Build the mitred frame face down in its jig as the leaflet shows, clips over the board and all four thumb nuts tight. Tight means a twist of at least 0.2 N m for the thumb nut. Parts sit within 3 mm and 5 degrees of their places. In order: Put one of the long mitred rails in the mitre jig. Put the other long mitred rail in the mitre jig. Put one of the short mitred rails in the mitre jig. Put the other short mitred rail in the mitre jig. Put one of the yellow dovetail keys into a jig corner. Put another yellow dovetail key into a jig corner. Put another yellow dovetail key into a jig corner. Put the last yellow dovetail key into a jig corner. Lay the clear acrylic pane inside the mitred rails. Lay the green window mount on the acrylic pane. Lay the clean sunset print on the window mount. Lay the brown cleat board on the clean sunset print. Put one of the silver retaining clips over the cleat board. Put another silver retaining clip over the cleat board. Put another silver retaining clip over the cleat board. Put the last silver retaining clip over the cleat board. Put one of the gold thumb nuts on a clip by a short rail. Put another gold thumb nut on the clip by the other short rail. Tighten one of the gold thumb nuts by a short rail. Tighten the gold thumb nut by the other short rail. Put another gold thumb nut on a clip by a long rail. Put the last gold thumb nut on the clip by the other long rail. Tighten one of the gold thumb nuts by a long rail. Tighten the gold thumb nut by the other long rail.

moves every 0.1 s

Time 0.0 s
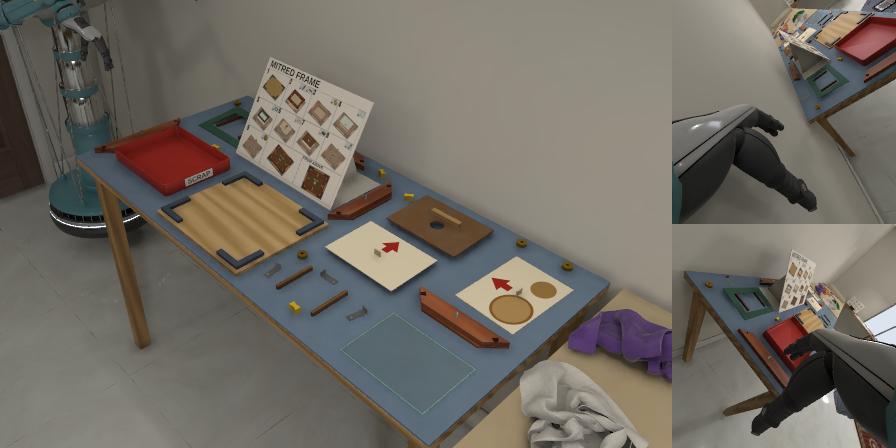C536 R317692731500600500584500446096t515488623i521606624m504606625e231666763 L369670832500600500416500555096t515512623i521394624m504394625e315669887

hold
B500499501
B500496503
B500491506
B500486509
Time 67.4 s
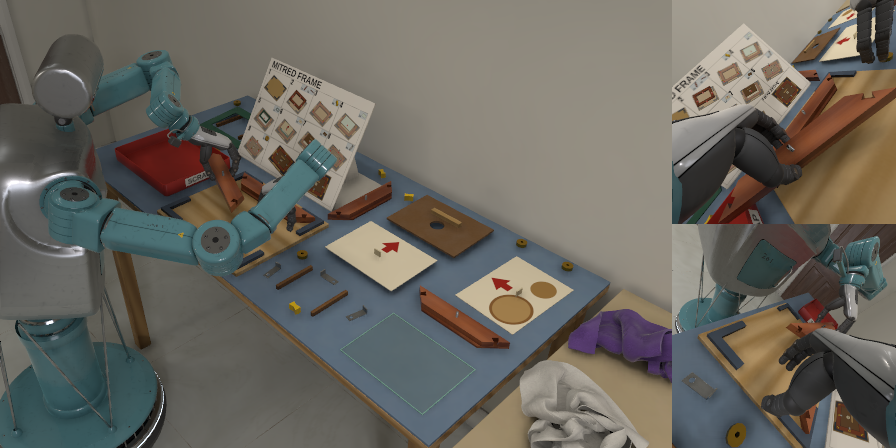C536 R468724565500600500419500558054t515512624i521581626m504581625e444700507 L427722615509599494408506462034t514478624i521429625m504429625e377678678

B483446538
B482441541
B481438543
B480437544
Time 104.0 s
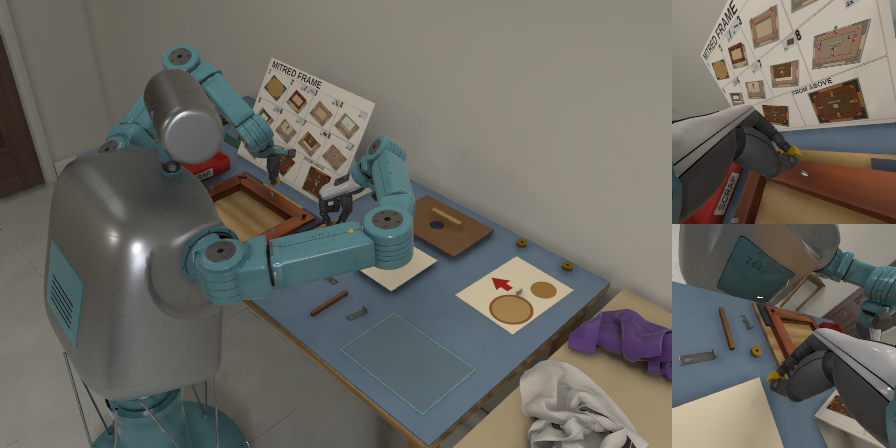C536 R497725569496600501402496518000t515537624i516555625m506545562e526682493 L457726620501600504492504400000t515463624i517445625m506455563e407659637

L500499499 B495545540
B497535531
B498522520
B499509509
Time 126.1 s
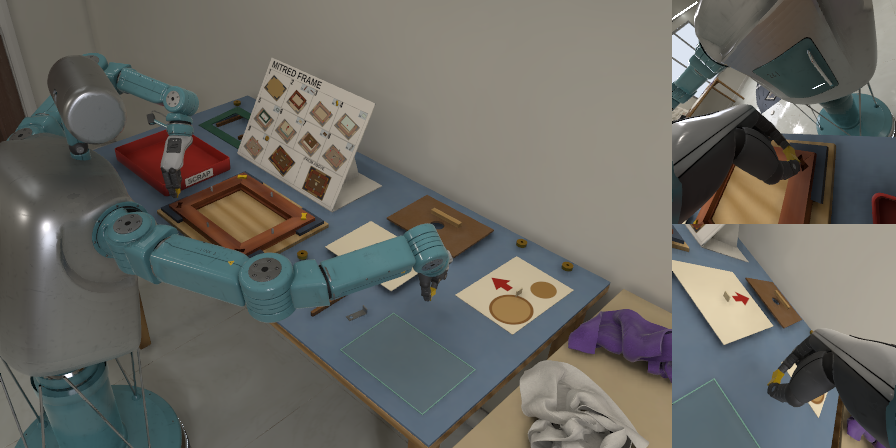C536 R551725506501600503549497587010t516530624i516564625m507545563e473686463 L400726602500600500503500600010t515471624i516437625m507455563e341672658

R497500501500499500500 L500502500
R484500507500492500500 L502510499500500499500
R469500514500483500500 L503518498
R456500521500475500500 L502514498
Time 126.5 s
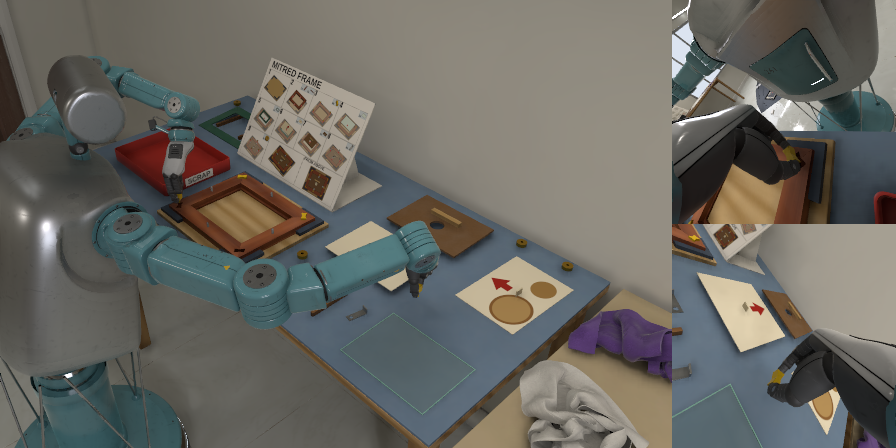C536 R542725510501600503535497594010t516530624i516564625m507545563e472687460 L401730602500600500503500600010t515471624i516437625m507455563e342675658

R448500525500471500500 Lt502487497i501511497
R444500526500469500500
R442500526500469501500
R442500527500469501500
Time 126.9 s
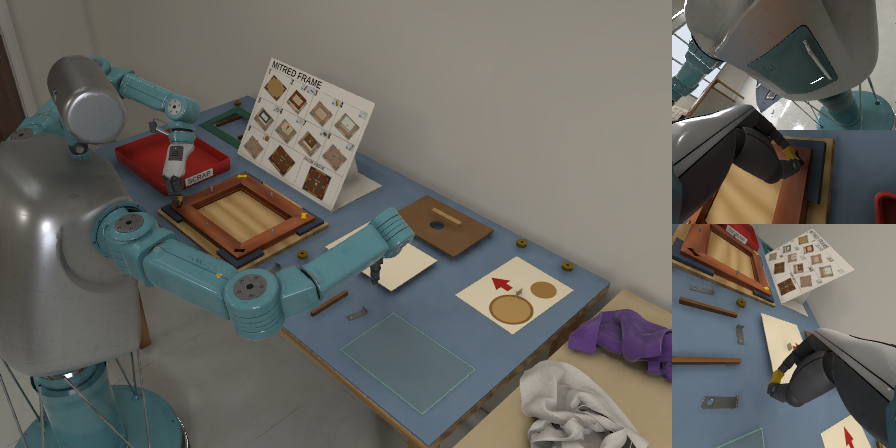C536 R519725520500600503492497600010t516530624i516564625m507545563e468688454 L401731602501600500503500600010t516470624i515437625m507455563e343675658

R443500527500469501500
R443500527500469501500
R443500527500468501500
R443501527500468501500
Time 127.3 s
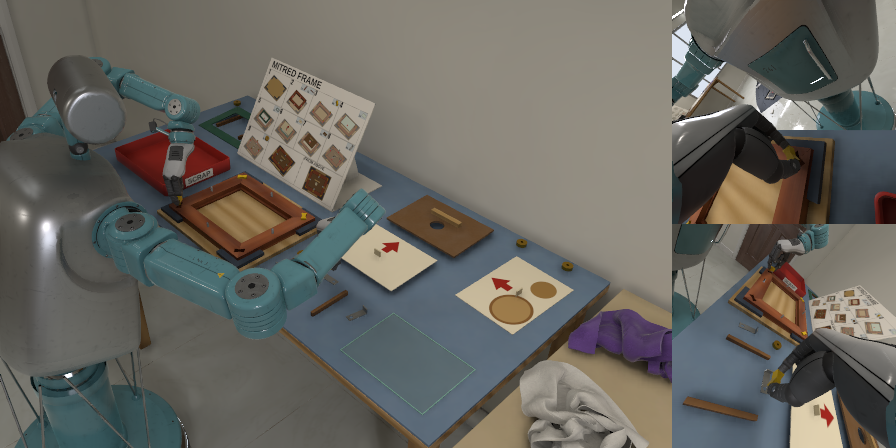C536 R496725531499600502450497587010t516530624i516564625m507545563e469688455 L401731602501600500503500600010t516470624i515437625m507455563e343675658

R443501527500469501500e510495514
R442500527500469501500
R443499527500469501500
R443500527500469501500
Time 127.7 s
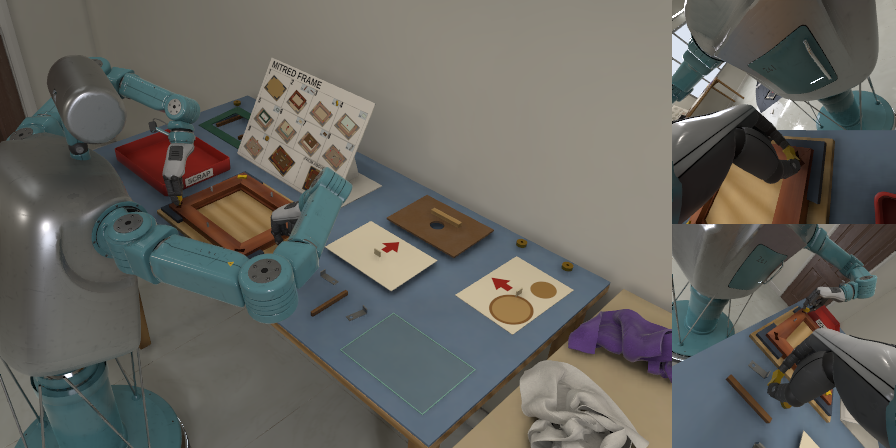C536 R472725542498600501418497557010t516530624i516564625m507545563e473686463 L401731602501600500503500600010t516470624i515437625m507455563e343675658

R443500527500469501500
R444501526500469501500e516493542
R447503525500470501500
R460511519501478501500
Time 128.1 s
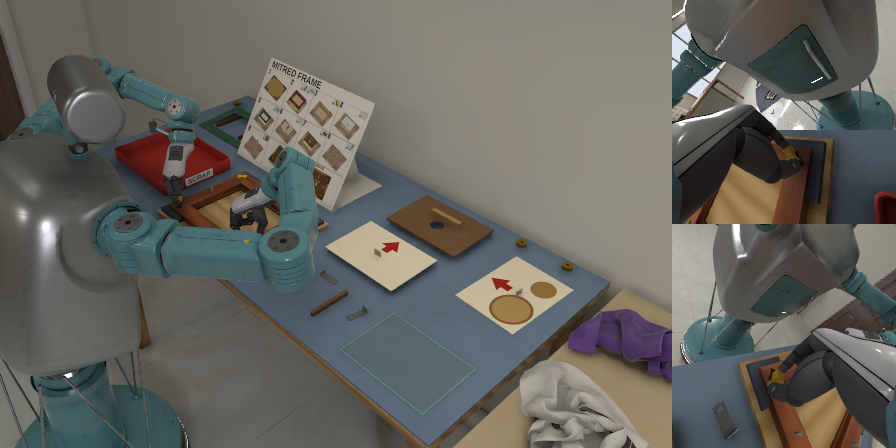C536 R450726553497600500401497517010t516530624i516564625m507545563e480684480 L401731602501600500503500600010t516470624i515437625m507455563e343675658

R474518512501487501500
R488514505500494500500
R496506502500498500500
Lt500489497
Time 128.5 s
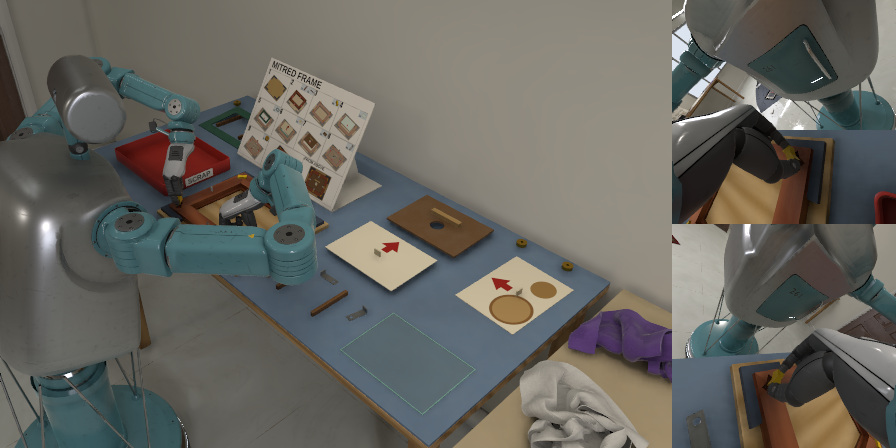C536 R445731555497600500400497509010t516530624i516564625m507545563e481686487 L401731602501600500503500600010t516470624i515437625m507455563e343675658

hold
hold
hold
hold
R501502499500497500500 L500503500500498500500
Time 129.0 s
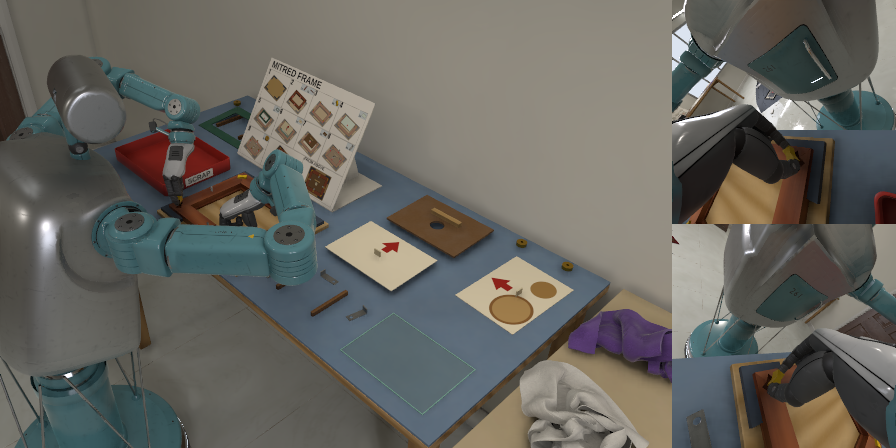C536 R445731555497600500400497509010t516530624i516564625m507545563e481686487 L401731602501600500503500600010t515470624i515437625m507455563e343675658

R501505499500495500500 L500506501500496500500
R501505499 L500506501
R500504499 L500504500
R500503499 L501503500
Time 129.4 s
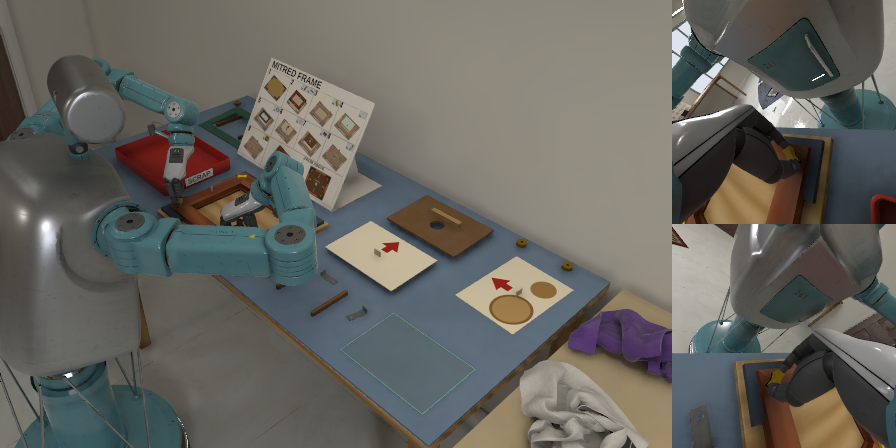C536 R445733554497600500400497504010t516530624i516564625m507545563e482687488 L401733602501600500500500600010t515470624i515437625m507455563e342676658

R500503500 L501503500
R501503501 L500503500
R500503501 L500503500
R500502500 L500503500
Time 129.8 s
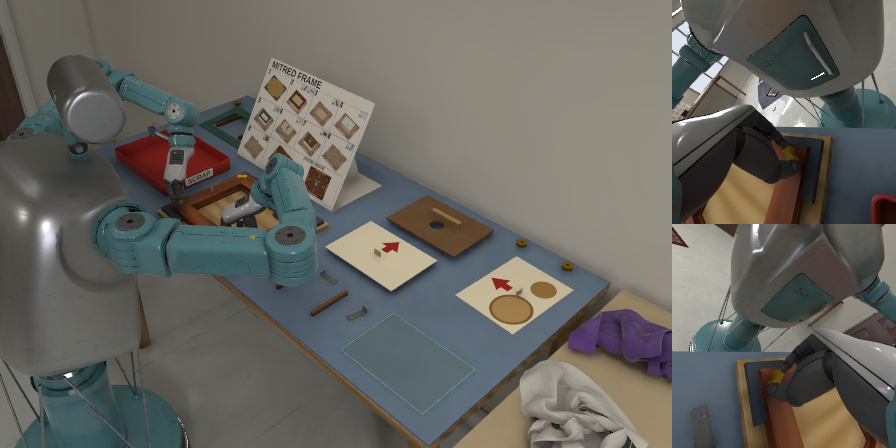C536 R445734554497600500400497504009t516530624i516564625m507545563e482688488 L401734602501600500500500600010t515471624i515437625m507455563e342677658

hold
hold
L500501500t500494499i501506499
Lt500499500i500500501
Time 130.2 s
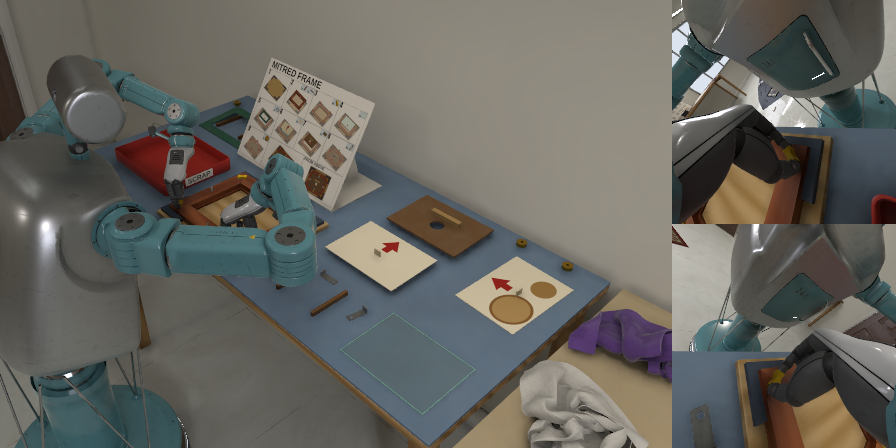C536 R445734554497600500400497504009t516530624i516564625m507545563e482688488 L401734602501600500500500600010t515471624i515437625m507455563e342677658

Lt500501500i500499500
L500501500t500501500i500498500
Lt500501499i500497499
Lt500502500i500496500
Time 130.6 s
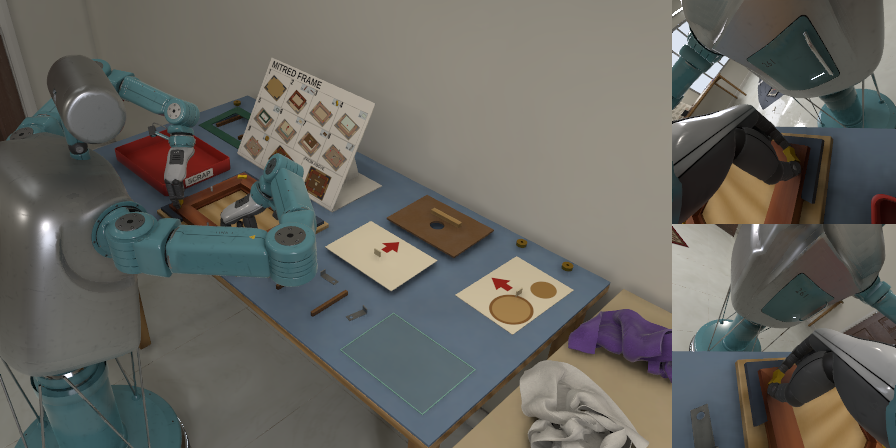C536 R445734554497600500400497504009t516530624i516564625m507545563e482688488 L401734602501600500500500600013t515473624i515436625m507455563e342677658

Lt501503500i500494500
Lt500503500
Lt500502500i499495500
Lt500500499
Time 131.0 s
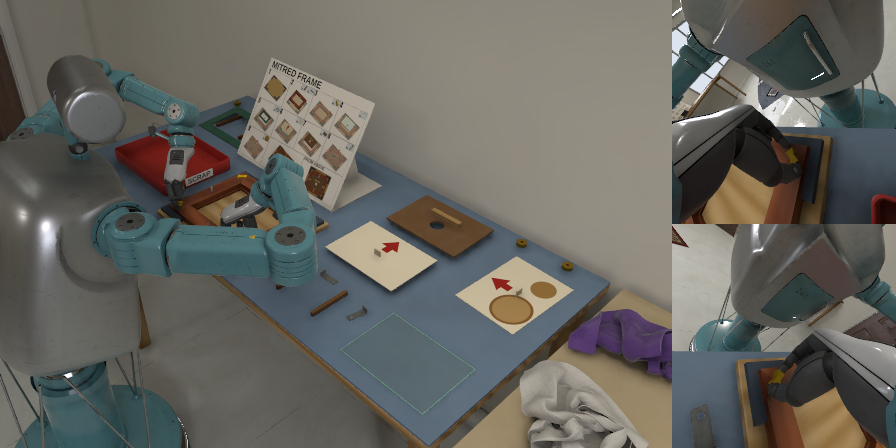C536 R445734554497600500400497504009t516530624i516564625m507545563e482688488 L401734602501600500500500600018t515476624i515431625m507455563e342677658

Lt500499500
Rt500506499i500494499 L500498500i500498501
Rt501500500i500499500 L500495500
R500500500t500499500i500501500 L500495500m500501502
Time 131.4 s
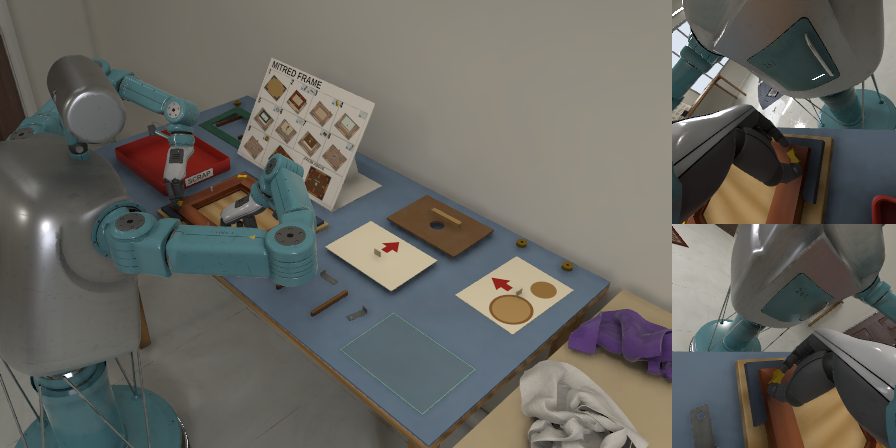C536 R445734554497600500400497504011t516529624i515565626m507545563e482688488 L401733602501600500500500600019t515475624i515428626m507455563e342676658

Rt500498500i500501500 Li500501500m500502506
Rt500498500i500502500 Lt500501500m500502507
R500499500t500497500i500502500 Lm500501507
R500497500t500495500i501503500 Lm499500505
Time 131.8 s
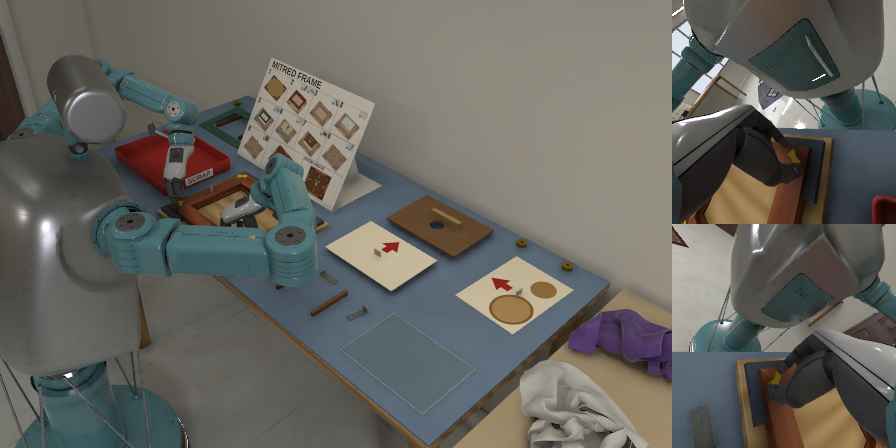C536 R445734554497600500400497504014t516527624i515567626m507545563e482688488 L401732602501600500500500600018t515476624i515429626m507457571e342676658

R500495500i500502500m500499502 Lm499499503
R500495500m500499506 Lm500500502
Lm500500502
Ri500501500m499500506
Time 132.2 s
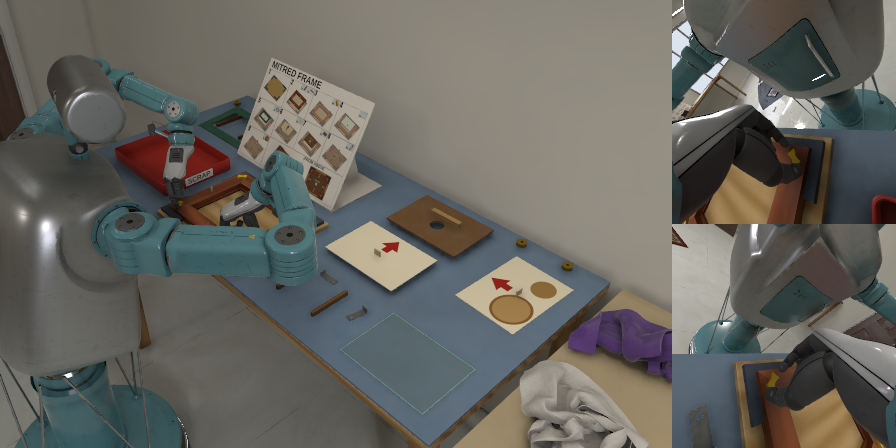C536 R445732554497600500400497505018t516524624i515569626m507544568e482687488 L401732602501600500500500600018t515476624i515429626m506457574e342676658

R500500500500499500500t499503500i500496499m499500507 Lt500498500i500505499
Rt499505500i500494499 Lt500496500i500507499
Ri500495500 Li500506500
Rt500504500i500496500m500500501 Lt500497500i500504500
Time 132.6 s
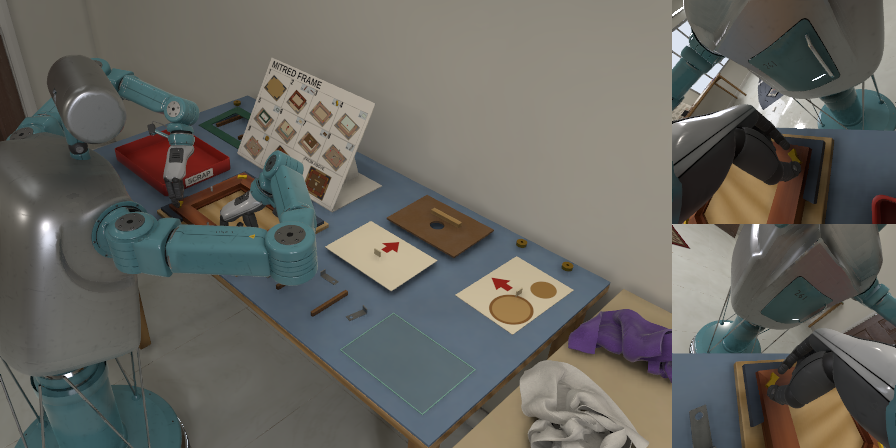C536 R445732554497600500400497504011t515528624i515564625m506544574e482687488 L401732602501600500500500600012t515473624i515435625m506457574e342676658

Rt500504500i500496500 Lt500497500i500504500
Ri500495500 Lt500497500i501505500
Rt500504500i500496500 Lt500496500i501505500
Rt500504500i500496500 Lt500496500i501505500
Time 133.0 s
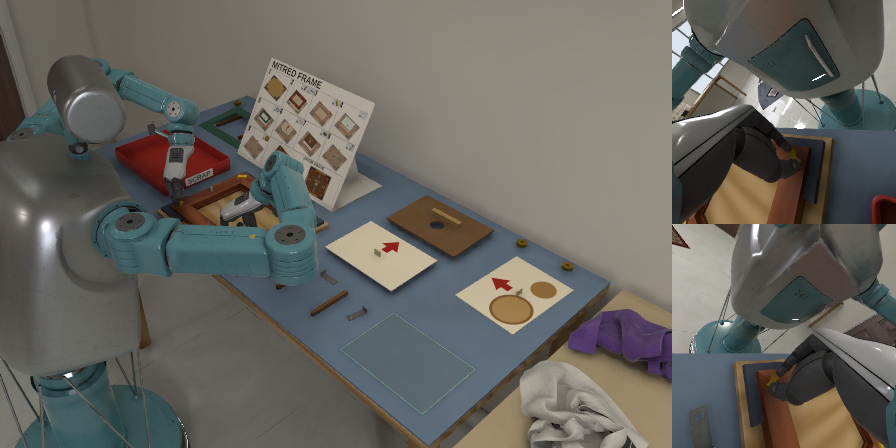C536 R445732554497600500400497504004t515532624i516559625m506544574e482687488 L401732602501600500500500600006t515469624i516440625m506457574e342676658

Rt500504500i501495500 Lt500496500i500505500
Rt500504500 Lt500496500i500505500
Rt500504500i501495500 Lt500496500i500505500
Rt500504500i500495500 Lt500496500i501505500
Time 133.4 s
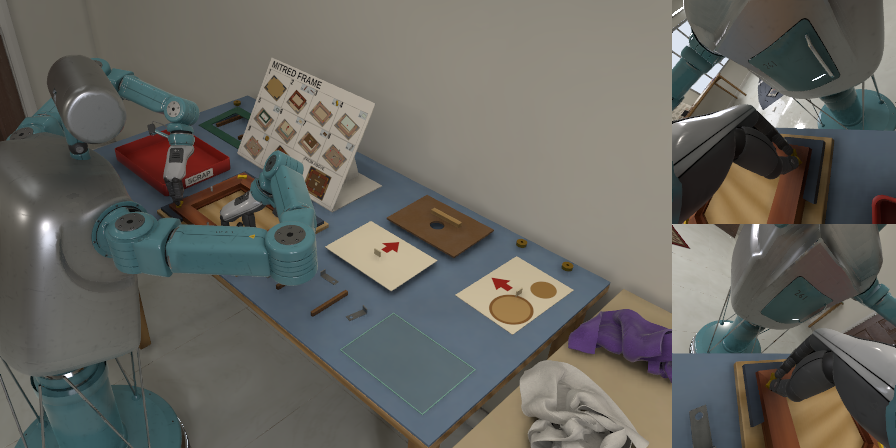C536 R445732554497600500400497504000t515537624i517554626m506544574e482687488 L401732602501600500500500600000t515465624i516446626m506457574e342676658

Rt500504500 Lt500496500i501504500
Rt500504500 Lt500496500
R500501500t500504500 Lt500496500
R500504500t500502499i501496499 L500503500t500496500
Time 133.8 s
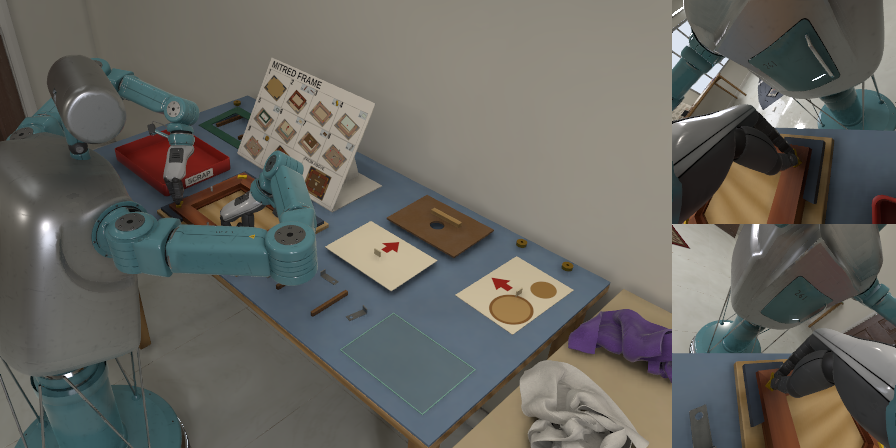C536 R445732554497600500400497504000t515540625i516552626m506544574e482687488 L401732602501600500500500600000t515461624i517448626m506457574e342676658

R500506500t500506498i501492497m500500499 L500505500t500498500i500502499
Rt501511496i502487495m500500497 L500505500t500495498i501507498m500500499
R501504500t501513495i502486494 Lt501490496i502512496m500500497
Rm500500497 L500505500500500501500t501487495i502515495
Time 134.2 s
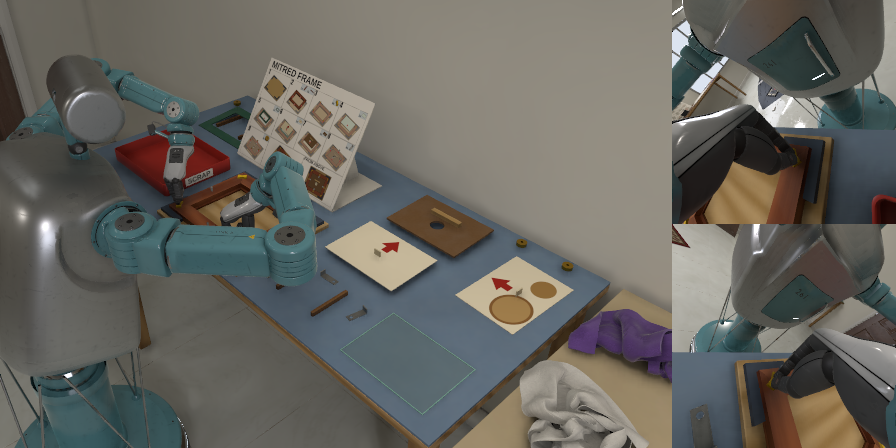C536 R445733554497600500400497504000t515541624i517550625m506544572e482687488 L401733602501600501500499600000t516460624i518450625m506457572e342676658

Rm500500497 L500505500m500500497
Rm500500497 Lt501488496i502510496m500500497
Rm500500497 Lt500490497i501507497m500500497
Rm500500497 Lm500500497
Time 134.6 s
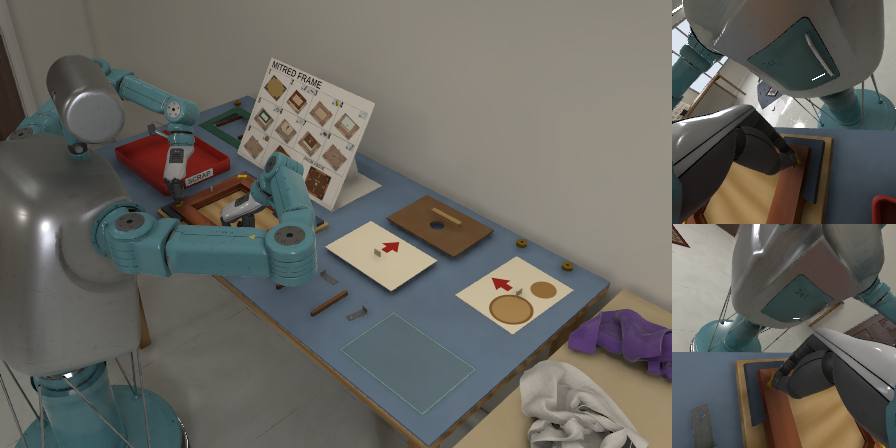C536 R445733554497600500400497504000t515541624i517550625m506544568e482687488 L401733602500600501500499600000t515461624i517451625m506457569e342676658

Rt501509497i502490497m500500499 Lt501491498i501506498m500500497
Rt500497500i500503500m500500503 Li501506498m500499498
Rt500485500i498519501m500500506 Lt501491498i501505499
Rt500482501i498519500m500500506 Lt500493498i500504498m500500501
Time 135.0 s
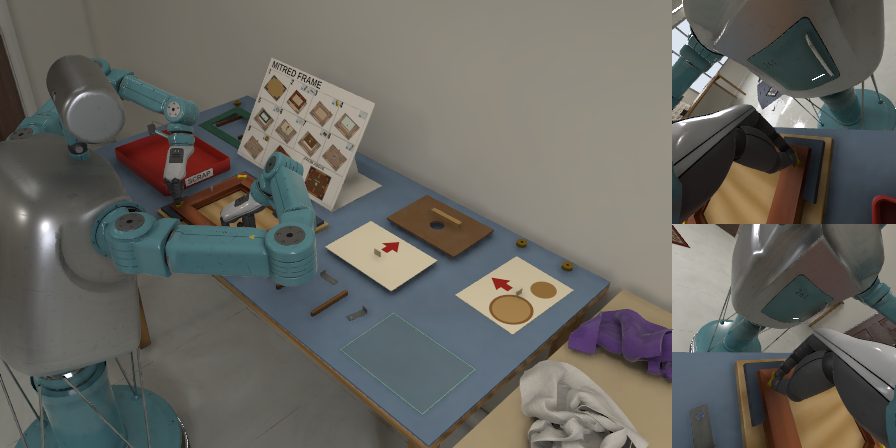C536 R445733554497600500400497504000t515535624i516556625m506544571e482687488 L401733602500600501500499600000t515460625i517449625m506456566e342676658

Rt500481501i498521500m500500502 Lt501487496i502511496
Rt500491501i499515500m500500502 Lt501485495i502514495m500500499
Rt500497500i500504500 Lm500500497
Ri500499500 Lt501489496i502511496
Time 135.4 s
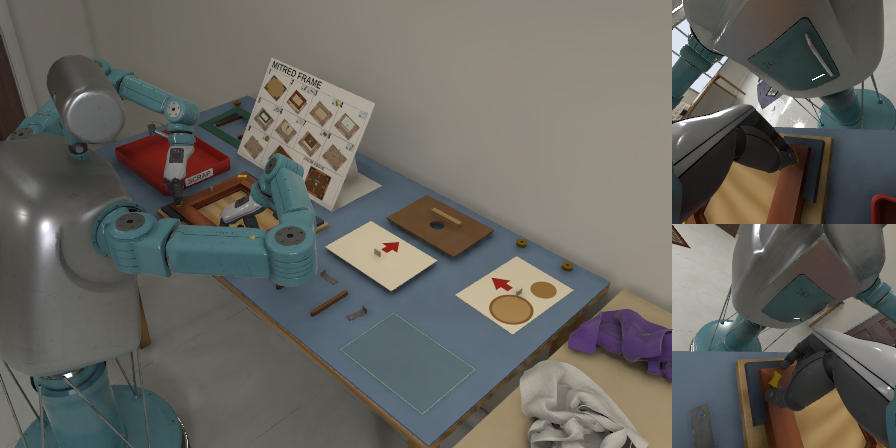C536 R445734554497600500400497504022t515522625i515573625m506544574e482688488 L401733602500600501500499600000t515459625i517450625m506456565e342676658

Rt500501500 Lt501490497i502509497m500499498
Ri500498500 Lm500499500
R500499501 Lt501492497i501508497
R500498501 Lt500492497m500500502
R500495500 Lt500496499i500503499m500501503
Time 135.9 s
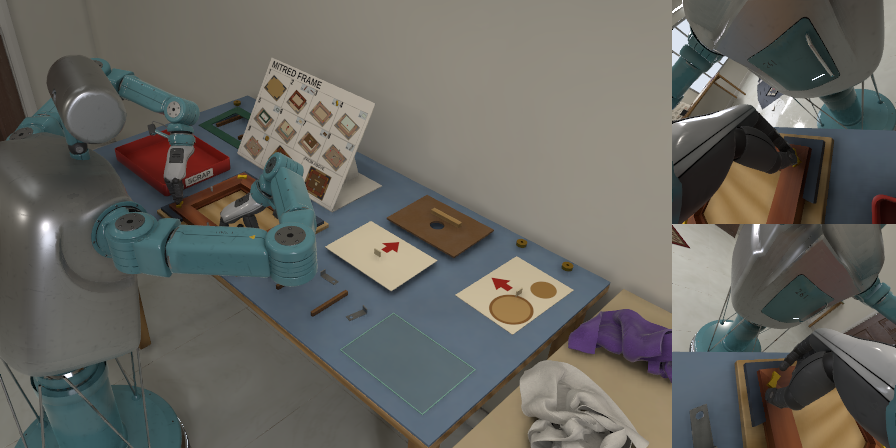C536 R445733554497600500400497504020t515522625i515571625m506543574e482688488 L401733602500600501500499600000t515460625i518450625m506455565e342676658

R500491500 Lt500496499i500501500m500501505
R501485500 Li500502500m500501505
R501481501e500489500 Lt501489497i501509497
R500481500 Lt501485494i502514494m500500498e500499500
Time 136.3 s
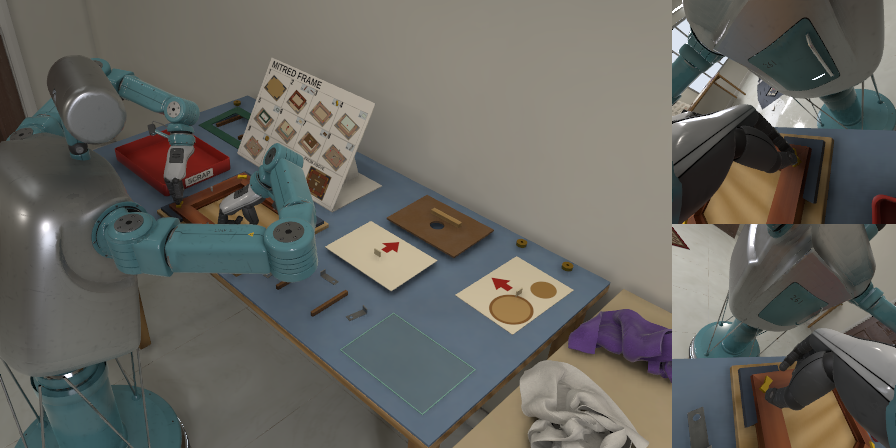C536 R445726554497600500400497504020t515522625i515571625m506543574e482685488 L401733602500600501500499600000t515460625i517449625m506457571e342676658

R500483500 Lt501485495
R500488500
Lm500500497
Lm500500497
